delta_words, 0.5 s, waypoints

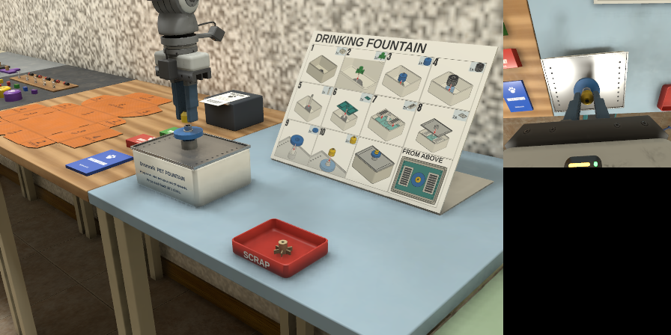R -143 295 1049, -1 100 0, 72 0 -69, 23. Camera 444, -2 37 93, 100 6 0

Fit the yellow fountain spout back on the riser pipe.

R down 6 away 1 tipaway 0 close 23
